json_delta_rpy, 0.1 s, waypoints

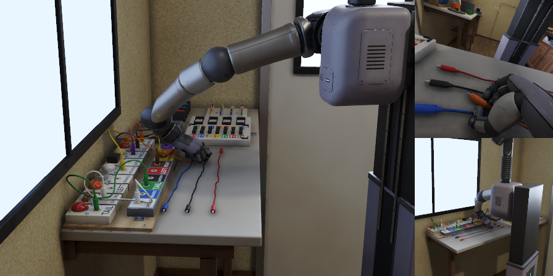R 364 -392 -7, -29 -43 -86, -83 56 0, 10, tips 15 23 90, 15 56 92, 5 37 63, -8 34 56. Base. Camera 586 1248 543, -14 -95 -28, -99 15 0

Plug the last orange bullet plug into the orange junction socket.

{"arm": {"position": {"x": -0.1, "y": -0.1, "z": -2.1}, "rotation": {"roll": 0.1, "pitch": -0.1, "yaw": 0.0}, "grip": 0.14, "thumb": {"thumb_x": -1.1, "thumb_y": -0.4, "thumb_z": 0.8}, "index": {"index_x": -0.1, "index_y": -1.0, "index_z": 0.8}, "middle": {"middle_x": 0.9, "middle_y": 0.3, "middle_z": -0.2}, "ring": {"ring_x": 0.0, "ring_y": 0.0, "ring_z": -0.1}}, "base": {"forward": 0.1, "left": 0.6, "turn_left": 0.0}}
